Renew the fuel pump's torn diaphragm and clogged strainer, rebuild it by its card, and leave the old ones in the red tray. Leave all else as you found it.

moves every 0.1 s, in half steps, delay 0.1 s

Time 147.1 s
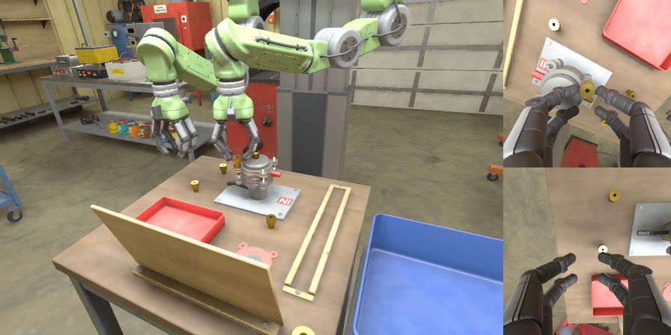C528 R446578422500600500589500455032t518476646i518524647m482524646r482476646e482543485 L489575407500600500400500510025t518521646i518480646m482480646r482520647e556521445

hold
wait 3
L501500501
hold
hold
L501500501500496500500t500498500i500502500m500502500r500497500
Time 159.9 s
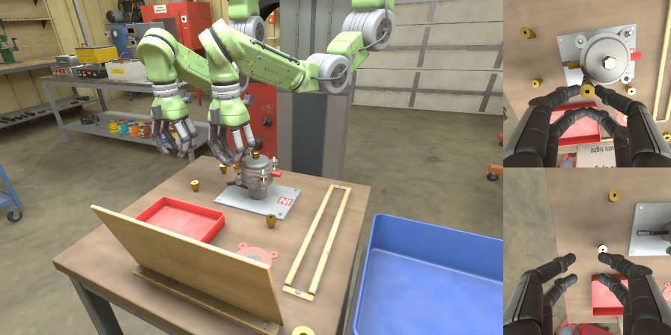C528 R446578422500600500589500455032t518476646i518524647m482524646r482476646e482542485 L486575399500600500587500450017t519516646i518484646m482494643r482506643e548536438

L518500498500384500500
L520500502500384500500
L519500506500384500500
L516500509500394500500
L510500507500434500500i500515494m500506497r500494497
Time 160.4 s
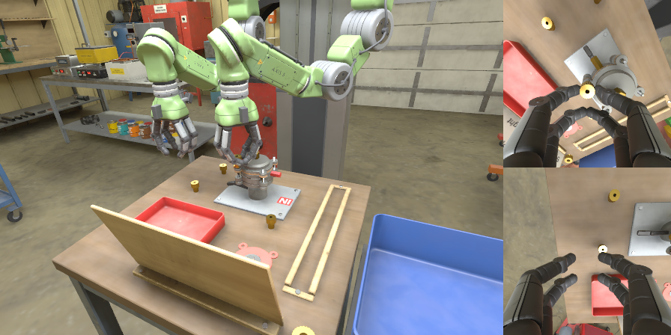C528 R446578422500600500589500455032t518476646i518524647m482524646r482476646e482542485 L491575399500600500585500553017t519516646i518484646m482494643r482506643e550540439

L504500504500476500500
L501500501
hold
Lt500492497i500511496m500504498r500496498
L501500501500504500500t500497499i500504499m500501499r500499499
L500500500500516500500t500501500i500499500m500499500r500501500
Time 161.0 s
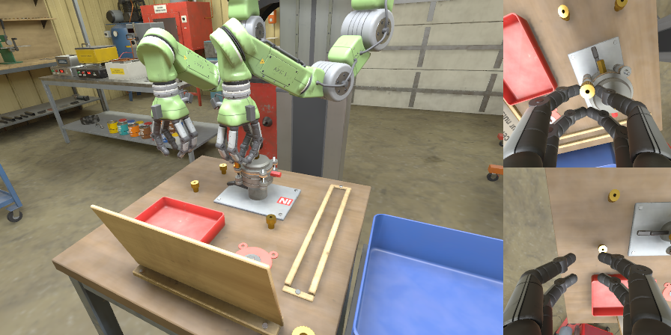C528 R446578422500600500589500455032t518476646i518524647m482524646r482476646e482542485 L491575399500600500573500569017t519517646i518484646m482494643r482506643e551541439

L494500497500554500500t500501500i500499500m500499500r500501500
L488500495500594500500t500502500i500498500m500498500r500502500
L484498496500614500500t500502500i500498500m500498500r500502500
L484498499499618501500t500503500i500497500m500497500r500503500
L485498502499616501500t500503500i500498500
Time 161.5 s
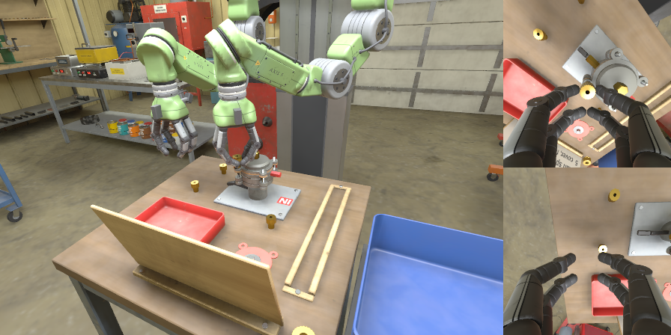C528 R446578422500600500589500455032t518476646i518524647m482524646r482476646e482542485 L488575398500600500600500503023t519520647i518481647m482491643r482509644e549537438

L485498508500616500500t500501500i500499500m500494501r500506501
L486496512500616500500t500499500m500493502r500508502
L491498513499616501500m500492502r500508502
L493498516499618501500m500494502r500506502
L496498519500618500500
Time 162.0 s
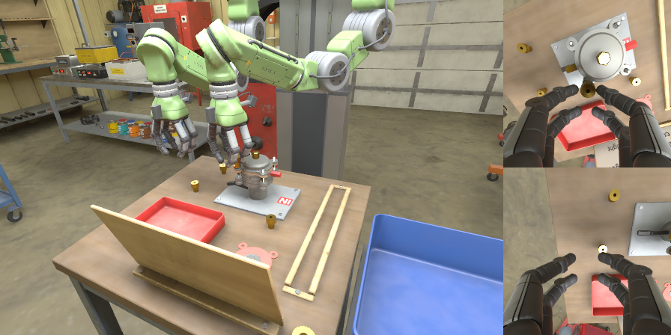C528 R446578422500600500589500455032t518476646i518524647m482524646r482476646e482542485 L484575401500600500548500412025t519520647i518479647m482483645r482517645e548533439

L501500520500616500500m500498501r500502501
L504500520500616500500
L508498518500616500500r500501500
L512498517500616500500
L516498512500616500500
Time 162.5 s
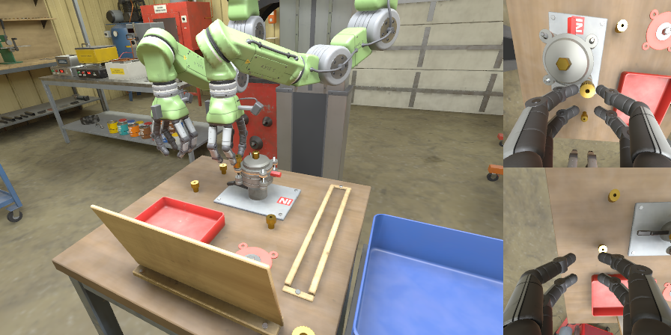C528 R446578422500600500589500455032t518476646i518524647m482524646r482476646e482542485 L484575405500600500452500412025t519520647i518479647m482480646r482520647e550530442

L517500511500616500500
L519500506500616500500
L519498504500608500500
L514498502500568500500
L506498503500524500500
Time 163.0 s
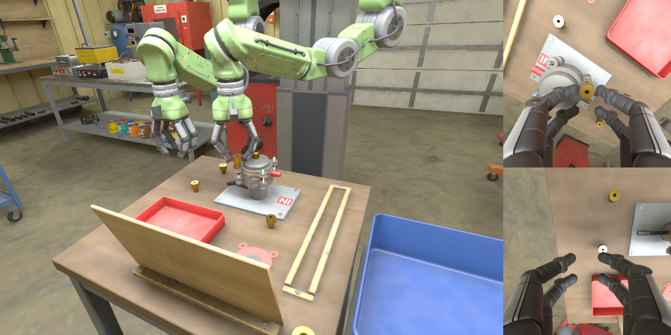C528 R446578422500600500589500455032t518476646i518524647m482524646r482476646e482542485 L489575407500600500400500507025t519520647i518479647m482480646r482520646e555526445

L501500501500504500500
hold
Lt500497500i500503500m500502500r500498500
L501498501500496500500t500495500i500505500m500505500r500496500
L501498501500492500500t500495500i500505500r500496500
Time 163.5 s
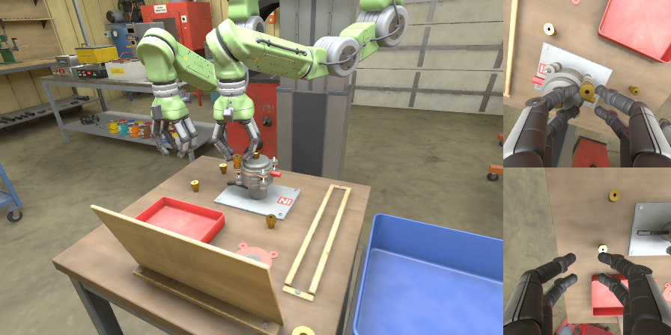C528 R446578422500600500589500455032t518476646i518524647m482524646r482476646e482542485 L489575407500600500401500511024t519520647i518480647m482480646r482520646e555526445

L499498501499488501500t500499500i500501500m500501500r500499500
L499498501499480501500t500493497i500510496m500508497r500492497
L494498500501444501500t500487494i500519491m500516492r500483492
L487500499501406501500t500483492i500525488m500522490r500478490
L486498495500388500500m500515492r500485492
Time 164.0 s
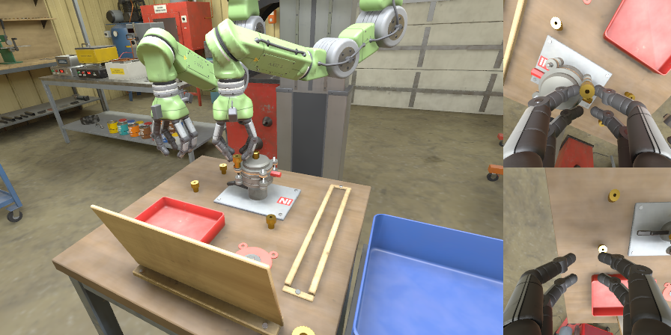C528 R446578422500600500589500455032t518476646i518524647m482524646r482476646e482542485 L487575407500600500402500478017t519516646i518483646m482494642r482507642e553528444

L487498491500384500500t500483493i500525489m500512495r500488495
L488498489500384500500
L492498488500384500500
L497498486500384500500
L499498483500386500500
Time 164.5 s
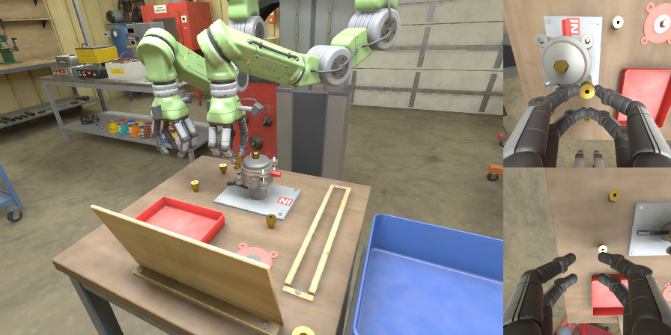C528 R446578422500600500589500455032t518476646i518524647m482524646r482476646e482542485 L484575404500600500464500407016t519515646i518484646m482495642r482506642e549531441

L504498484500386500500i500523490
L507498484500384500500t500484493m500511495r500490495
L511498485500384500500i500522490m500510495
L514498488500384500500t499485494i500521491m500509496r500491496
L515498492500384500500
